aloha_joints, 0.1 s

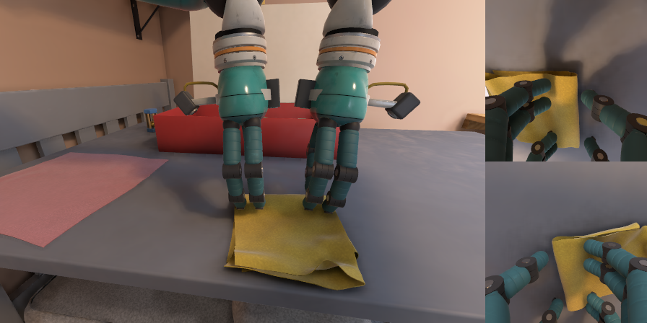R joints 117 50 -95 104 -76 67 74, 445 -48 827, -12 10 -99, -99 -1 12, 38, tips 0 -28 146, 12 27 147, -12 27 147. L joints 108 49 -83 105 -82 75 78, 436 35 828, -12 -11 -99, 99 -2 -12, 32, tips 0 25 146, 12 -24 147, -12 -24 147. Torso joints 402. Base. Head 8 22. Camera 190 13 966, 92 13 -37, 14 -99 0
[1.887, 0.848, -1.448, 1.839, -1.438, 1.309, 1.359, 0.26, 0.000, 0.025, 0.146, 0.012, -0.024, 0.147, -0.012, -0.024, 0.147, 2.034, 0.875, -1.652, 1.818, -1.323, 1.176, 1.293, 0.30, 0.000, -0.028, 0.146, 0.012, 0.027, 0.147, -0.012, 0.027, 0.147, 0.402, 0.000, 0.000, 0.000, 0.138, 0.384]

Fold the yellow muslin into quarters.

[1.885, 0.848, -1.449, 1.838, -1.440, 1.308, 1.359, 0.26, 0.000, 0.025, 0.146, 0.012, -0.024, 0.147, -0.012, -0.024, 0.147, 2.032, 0.875, -1.653, 1.819, -1.325, 1.173, 1.293, 0.30, 0.000, -0.028, 0.146, 0.012, 0.027, 0.147, -0.012, 0.027, 0.147, 0.402, 0.000, 0.000, 0.000, 0.139, 0.384]
